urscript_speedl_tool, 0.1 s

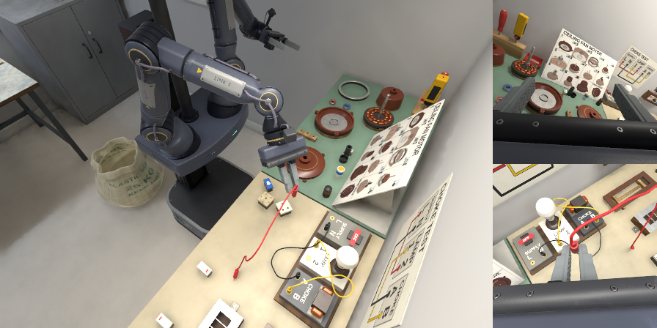R 93 590 381, 25 75 -61, -92 -1 -39, 11. L 153 594 1066, 72 7 -69, -60 -43 -67, 110. Base. Camera 876, -3 79 61, 100 4 0

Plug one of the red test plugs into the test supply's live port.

speedl(in_tool([-0.077, -0.240, 0.102, -0.12, 0.01, 0.20]), a=5) # right
rq_move(254) # right
speedl(in_tool([0.000, 0.000, 0.000, 0.00, 0.00, 0.00]), a=5) # left
rq_move(0) # left
set_base([0.000, 0.000, 0.00])
